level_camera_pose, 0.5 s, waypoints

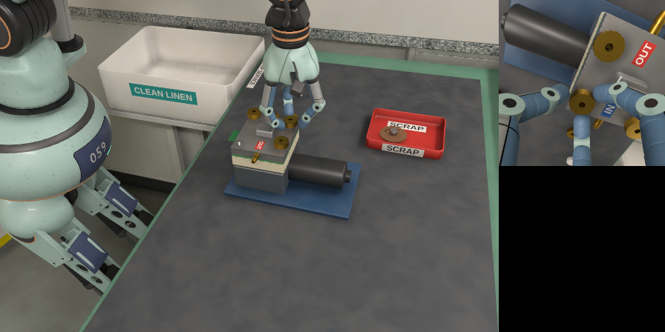R 48 467 665, 0 100 0, -89 0 46, 29, tips 0 -23 147, 20 10 146, -20 12 146. Base. Camera 603, -4 66 75, 100 6 0
R512617416500600500411500546029t500500500i500500500m500500500 B500500500

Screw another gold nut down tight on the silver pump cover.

R512617416501600500419500558007t500507499i494498500m507496500
